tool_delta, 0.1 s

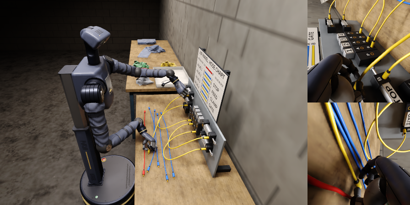R -20 983 876, -12 74 -67, 98 -1 -19, 10, tips 17 29 106, 17 65 108, 6 44 74, -10 40 66, -22 39 59. L 272 744 1254, 68 72 14, -9 -11 99, 0, tips 19 -36 106, 19 -56 108, 7 -45 63, -10 -42 56, -22 -42 51. Base. Camera 989, 1 54 84, 100 -1 0

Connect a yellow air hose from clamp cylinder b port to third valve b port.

R507503508497500497499t500500500i500500500m500500500r500500499l500500500 L493503511500500499501t502477485i505522484m500500500r500500500l500500500 B500500500
